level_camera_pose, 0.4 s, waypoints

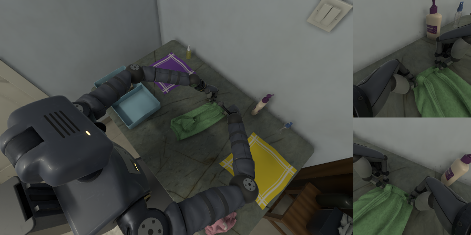R 275 860 453, -26 93 27, 71 -1 70, 0, tips 16 40 125, 16 53 126, 7 43 65, -9 41 58, -21 41 52. L 213 861 534, 18 93 -33, -88 1 -48, 0, tips 17 -39 124, 16 -52 126, 6 -43 65, -10 -41 58, -21 -40 52. Base. Camera 876, -2 90 44, 100 2 0
R569715363474593527571499570000t500500500i500500500m500500500r500500500l500500500 L553715384518593467412501452000t500500500i500500500m500500500r500500500l500500500 B500500500

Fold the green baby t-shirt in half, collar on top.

R569716363474593527571500570000t505542474i509457471m500500498r499502498l500500499 L553716384518593467412500452000t505460476i510541472m500499498r500498498l500499499
